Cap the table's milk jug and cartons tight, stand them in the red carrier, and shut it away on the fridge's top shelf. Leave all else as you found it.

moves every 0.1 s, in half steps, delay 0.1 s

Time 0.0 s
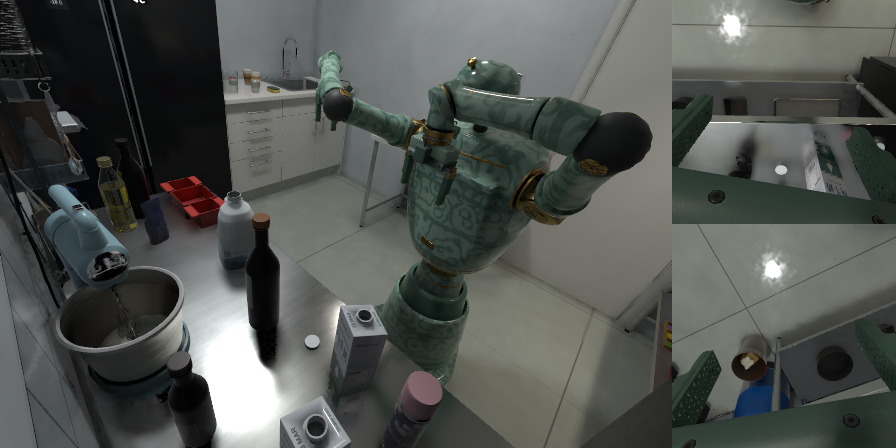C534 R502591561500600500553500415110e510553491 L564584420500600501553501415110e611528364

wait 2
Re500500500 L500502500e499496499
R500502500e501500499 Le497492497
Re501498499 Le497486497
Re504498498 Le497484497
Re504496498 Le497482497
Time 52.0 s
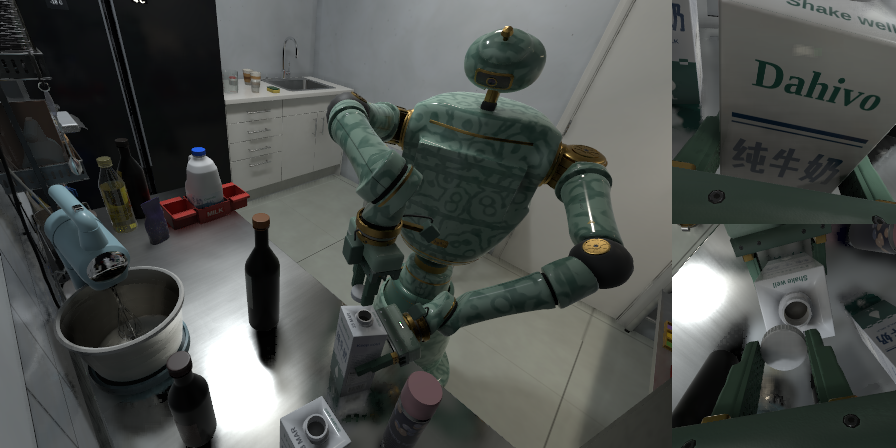C534 R526600344499600501537501407035e516542416 L524640341409530471470500595070e631578355

R515500489500484500500
hold
R501500501
hold
hold
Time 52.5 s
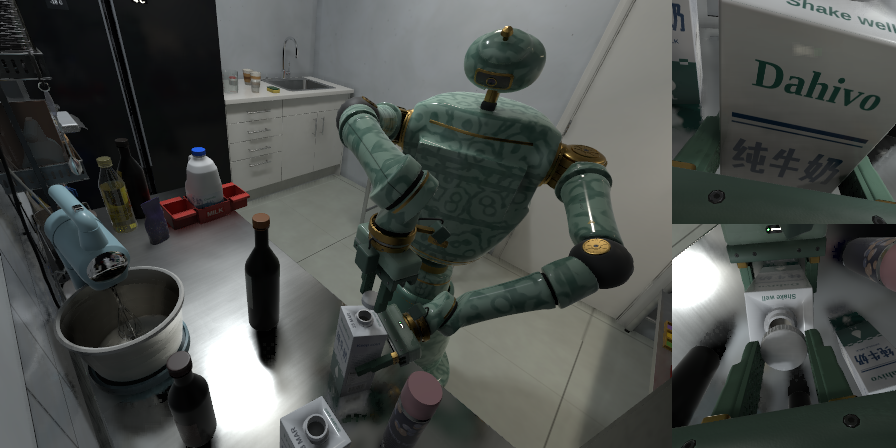C534 R528600343500600501544501410035e518542414 L524640341409530471470500595070e631578355

hold
R496514504493500496500
R492528506483500492500
R489534509480500490500
R490530508482500490500
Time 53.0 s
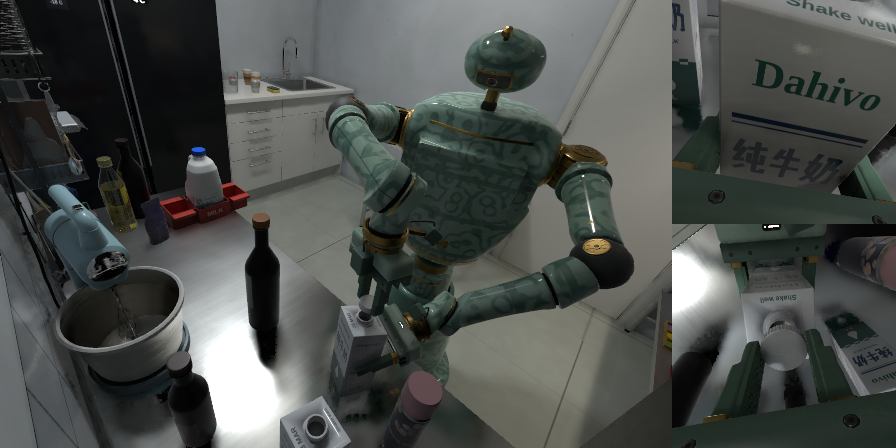C534 R527605344503600492544491410035e509544419 L524640341409531471470500595070e631578355

R496526504484500491500
R500516503485500492500
R502510504491500495500
R501506501
R503504497
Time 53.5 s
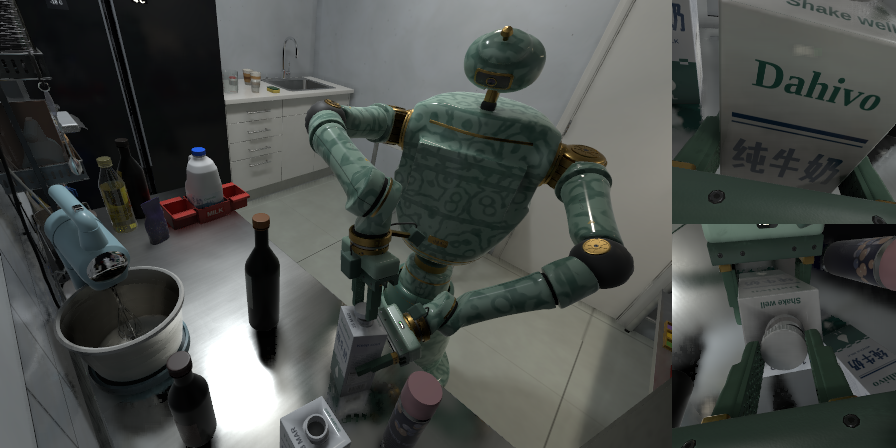C534 R526609344509598482543480412035e502548424 L524640341409530471470500595070e631578355

R504500493
R504500493
R504500496501500501500
R504502496509500505500
R501504496516500509500
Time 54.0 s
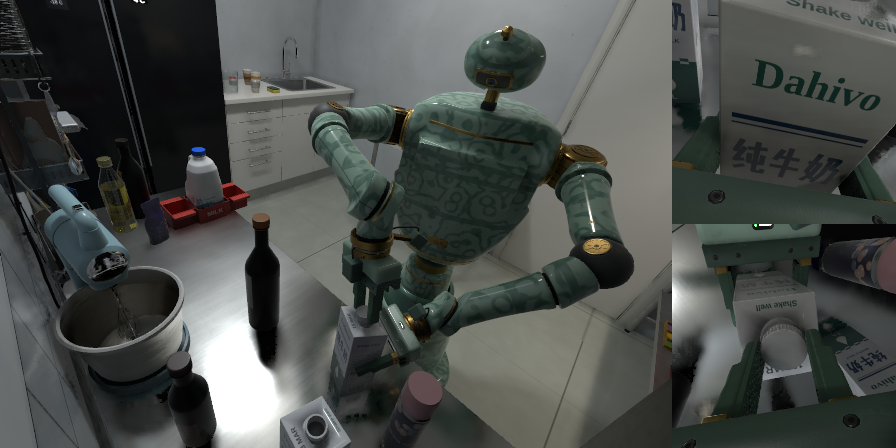C534 R527610343508599485543483411035e505548421 L524640341409531471469500595070e631579355

R500506497519500512500
R499506499519500512500
R499504501513500509500
R499502501506500505500
R497502503503500503500
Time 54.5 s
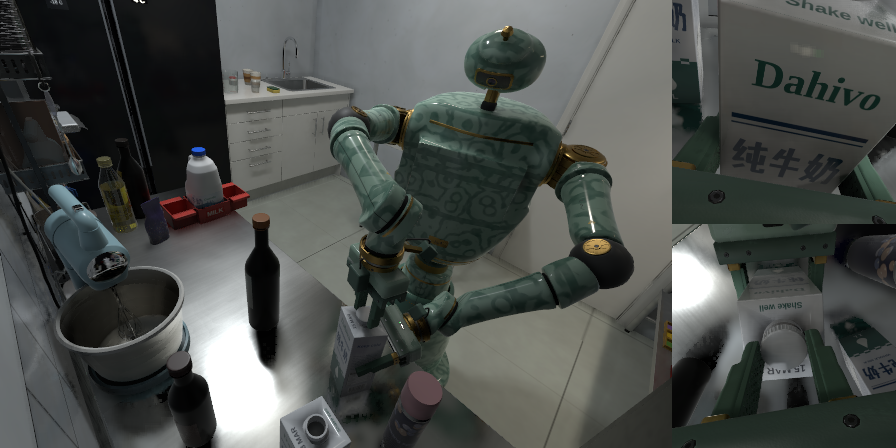C534 R527611343501600498544498410035e514548415 L524640341409530471469499595070e631579355

hold
hold
hold
R499502501503526503500
R499502501503570500500
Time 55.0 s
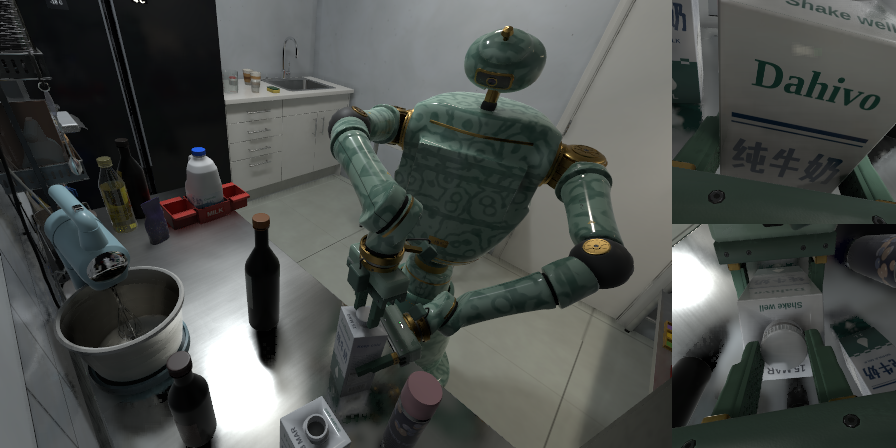C534 R527611343501600498542498409035e514548415 L524640341409530471469500595070e631579355

R499504501504602498500
R499504501503616497500
R500504500503618497500
R500504500501620496500
R500504500501620496500
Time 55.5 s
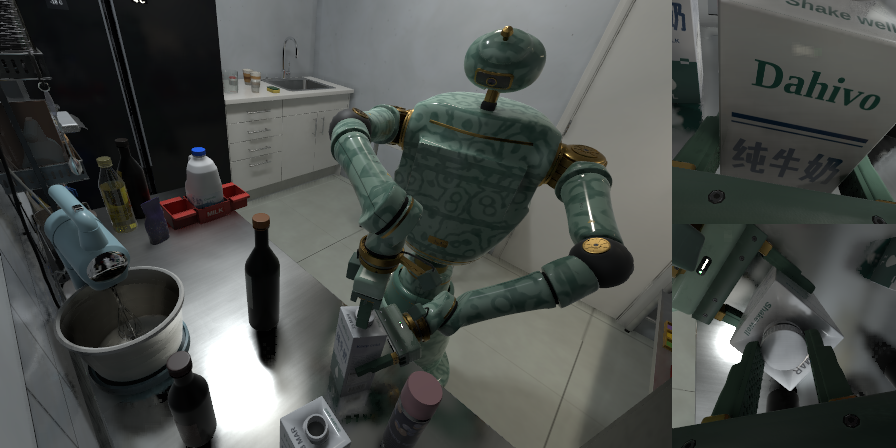C534 R527611343500600499454499411035e515549414 L524640341410531471469500595070e631578355

R500502500503618494500
R500502500501618493500
R503504500500618494500
R503504500498618493500
R501502499498618493500
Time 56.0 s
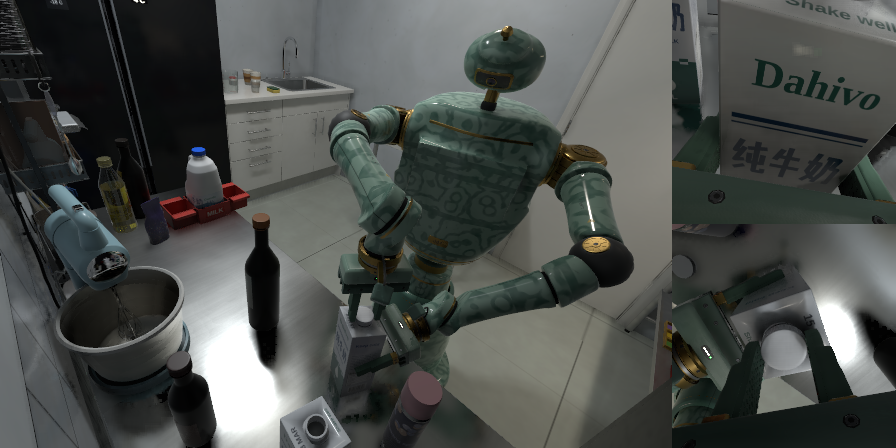C534 R526611343500600499400500496035e515549414 L523640341410531471470500595070e631578355

R501502499497620492500
R501502499497618492500
R501504499495618490500
R500502497494618492500
R500502497494618495500
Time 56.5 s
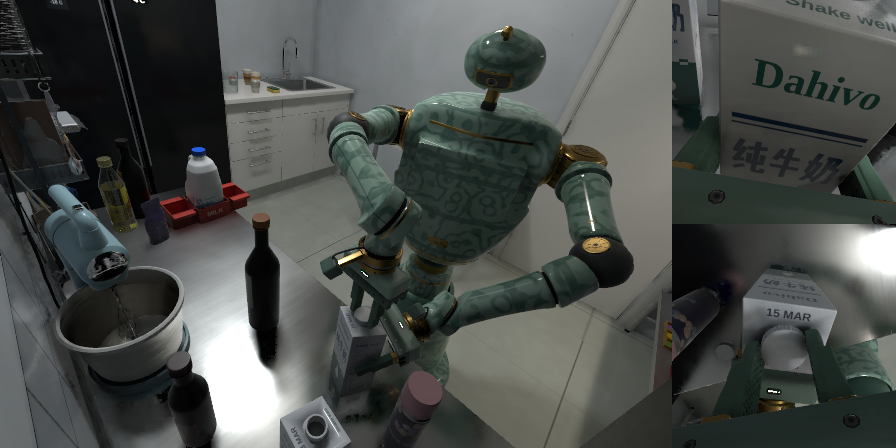C534 R526611343501600499447501585035e514550415 L524640341409531471470501595070e631578355

R500502497494618495500
R500502497493618496500
R497502497494618497500
R497502497494618497500
R497502497494618500500
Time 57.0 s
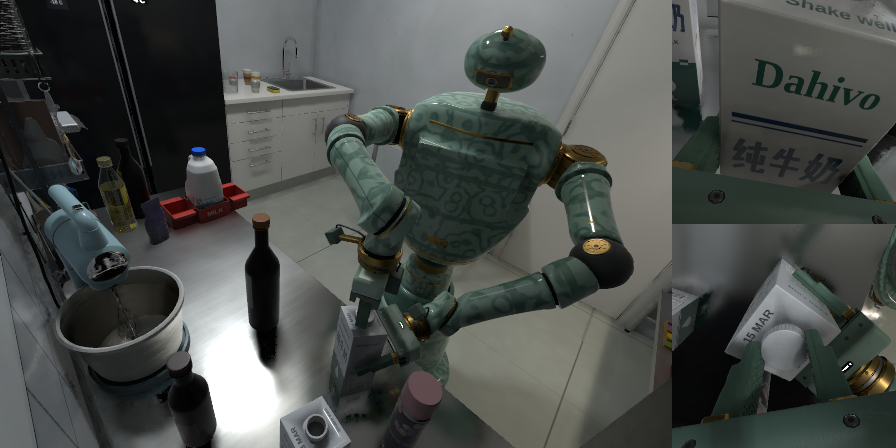C534 R527612343501600499555500583035e513552415 L524640341409530471470500595070e631579355

R499502499494618500500
R499502499497620500500
R497502500497596500500
R496502499497556500500
R496502502
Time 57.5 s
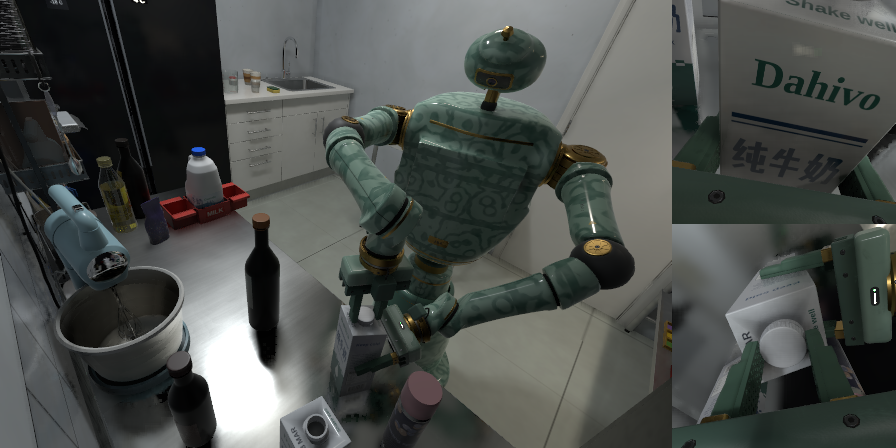C534 R527612343500600498598500519035e512553415 L524640342409530473472501596070e632579355

L501498499
hold
R497502500501506501500 L501498499500494500526
R496502502504506501500
R497502503506506503500
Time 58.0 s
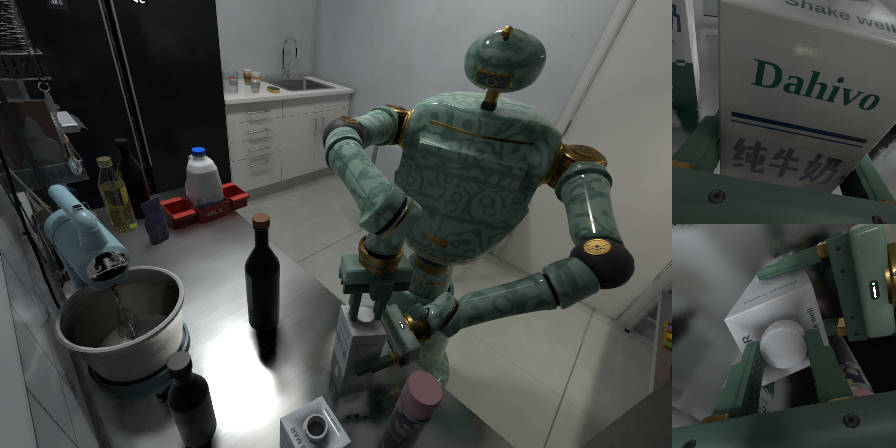C534 R527612343500600498599500515035e512554415 L524639341409530472471501596088e631579355

hold
L504498501
L514494505
L532490510
L553484516
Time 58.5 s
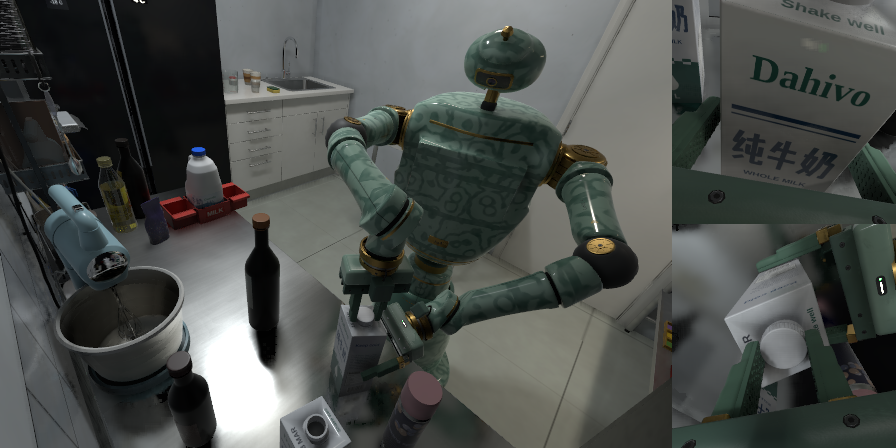C534 R527612343500600500599500514035e513553415 L527638342409530470469500595096e634577354

R497494503 L568476526500502500500e558470477
R497482503 L578470536501504501500e568464478
R497456503 L578466551501508501500
R501420501 L571462567500512503500
R503396506 L561458582499518504500e565488494
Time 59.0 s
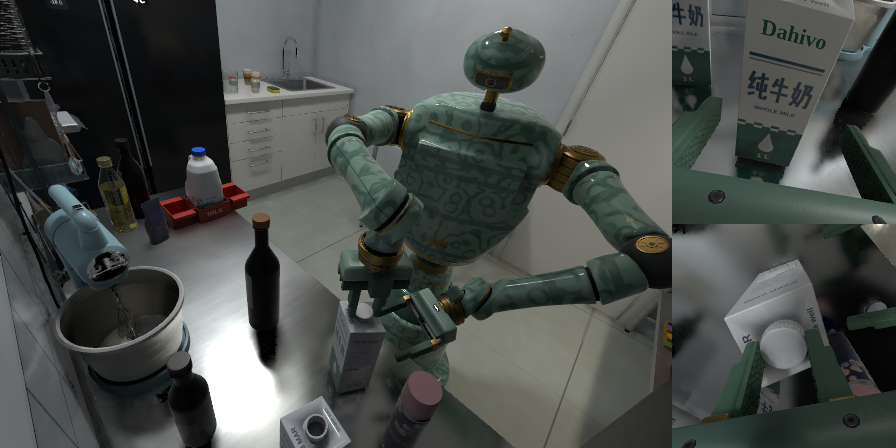C534 R526607343499600501599500513035e514552415 L543632351408530474473500596096e647571350

R501380514499498501500 L547460591499522504500e559498497
R495386533499492501500 L537464590499524504500e544498499
R488406562500484500500 L531468585499522504500e530494500
R479438589501478499500 L523472567499516504500e520492499
R474462606501474499500 L515480549500512503500e511494499
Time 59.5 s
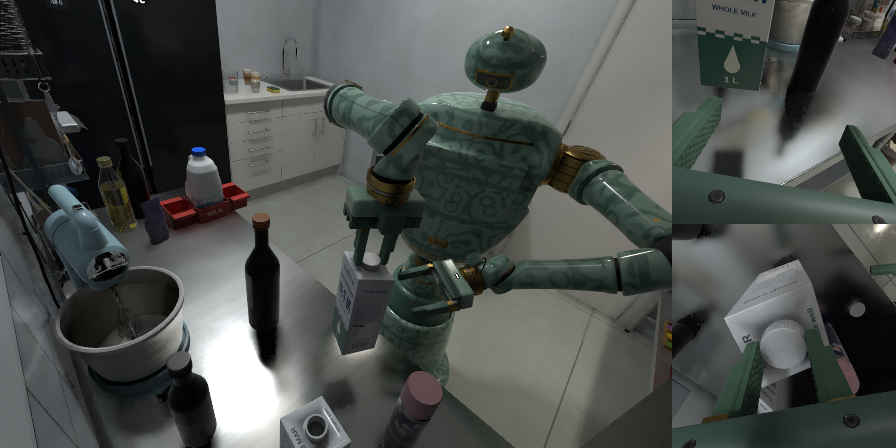C534 R524581354499600500597501524035e506534424 L555622373404526491491500600096e661567349

R476484613501472499500 L508490526
R475492615503472500500
R476494610501472501500
R478494604500474500500
R483494584501480499500
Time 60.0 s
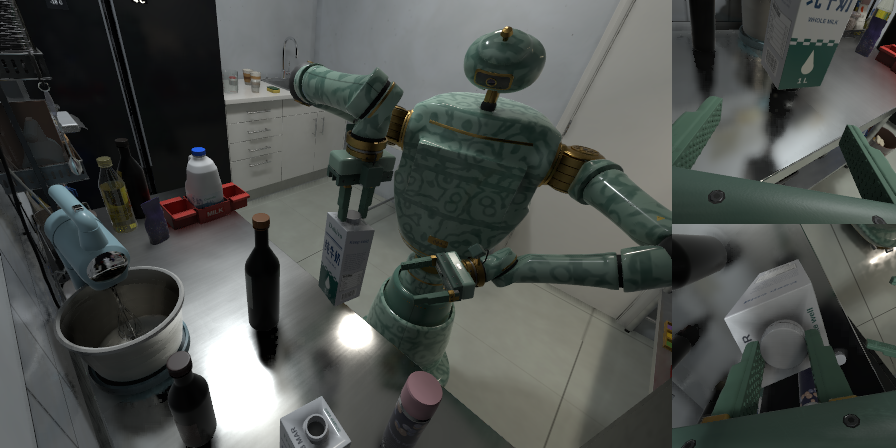C534 R517580382499600499589502546035e487533448 L556621376404526494493500600096e661567349

R489494557503486500500
R496494531501492501500 L501500501
R499494513500496500500
R502494504
hold
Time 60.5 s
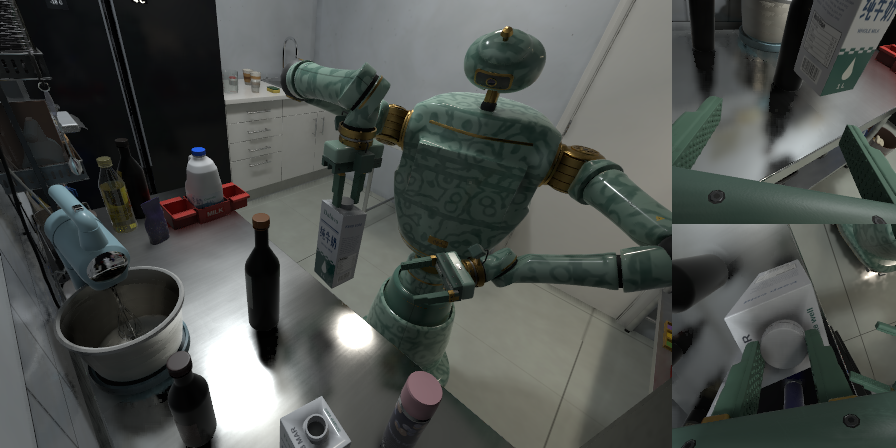C534 R515580390499600500585501553035e484533454 L556621376404526494493500600096e661567349

hold
hold
hold
hold
R503492503
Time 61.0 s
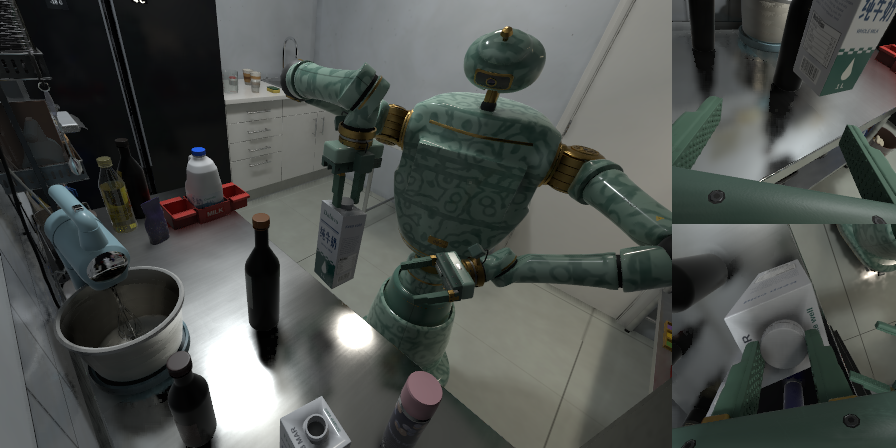C534 R515580390499600500585501553035e484533454 L556621376404526494493500600096e661567349

hold
hold
hold
hold
hold
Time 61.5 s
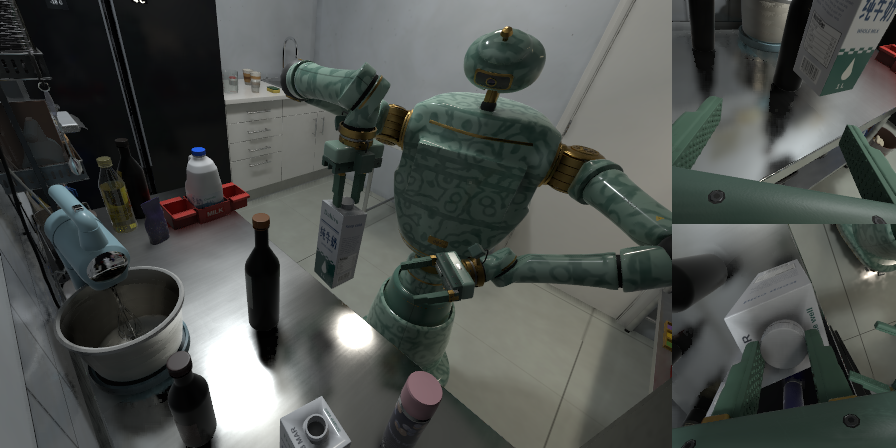C534 R516580390499600500585501553035e484533454 L556621376404526494493500600096e661567349

B500499499
B501498498
B501497497
B501496497
B501496497
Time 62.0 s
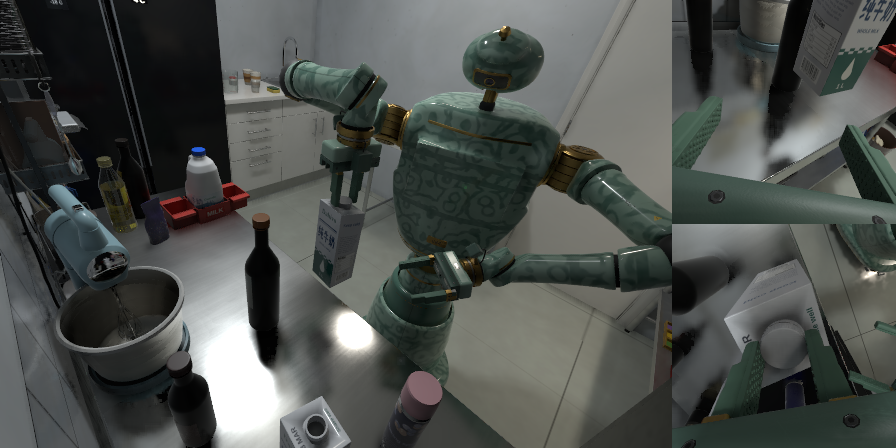C534 R514580391499600500585501552035e483533455 L554621377404526494494500600096e660567348

B501495497
B501495496
B501494496
B501494495
B502493494
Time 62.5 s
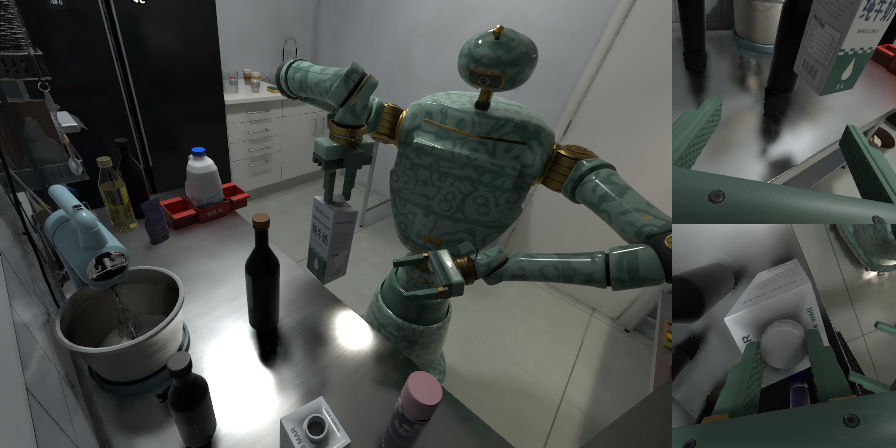C534 R511580393499600500586501551035e480533457 L550621378404526496495500600096e656567349

B502492494
B502492494
B502491494
B502491493
B502491493
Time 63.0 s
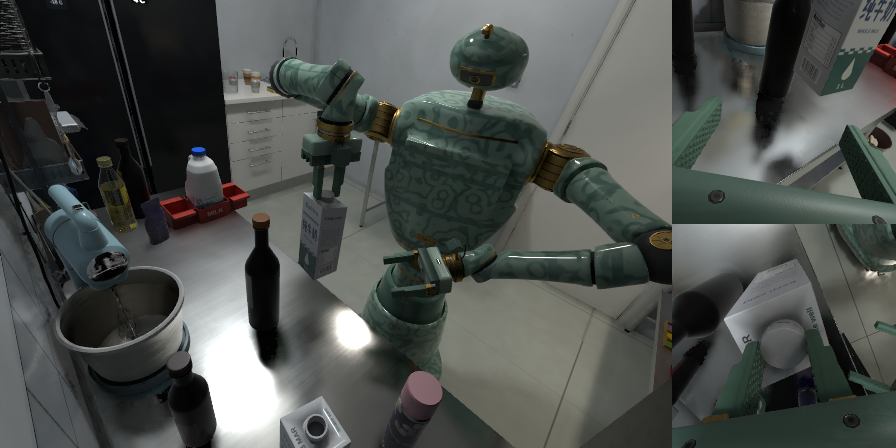C534 R504580397499600500587501549035e475533462 L544621381403526498498500600096e648567349

B502491492
B502490492
B503489492
B503489492
B503489491
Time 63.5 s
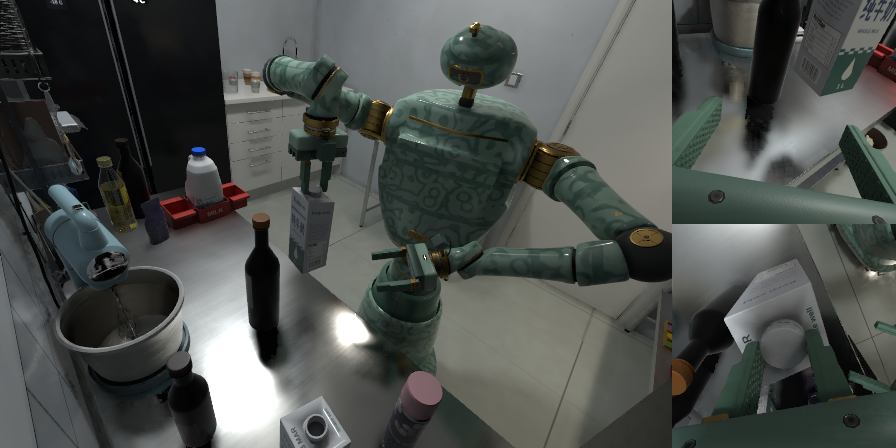C534 R497580401499600500589501546035e470533468 L536621385403526501501500600096e639567349

B502489491
B502489491
B502489492
B503489492
B503489491
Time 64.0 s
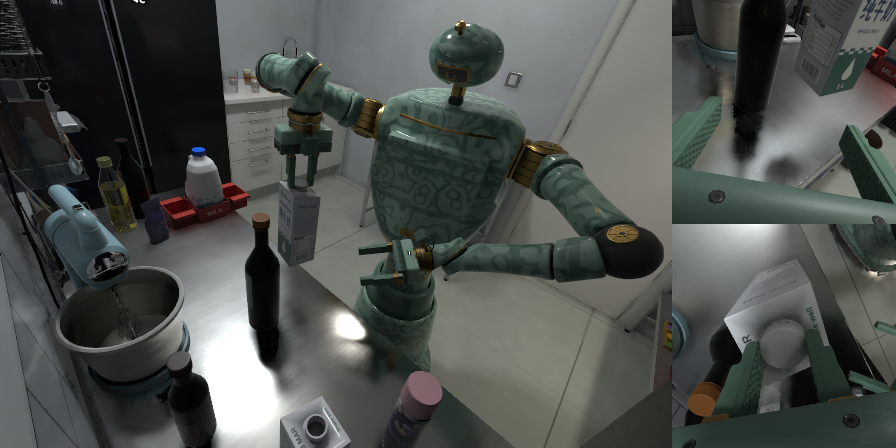C534 R489580406499600500590501543035e464533474 L528621389404526504504500600096e630567350

R501494501 B503489491
B502489491
B502489492
B502489492
B503489492
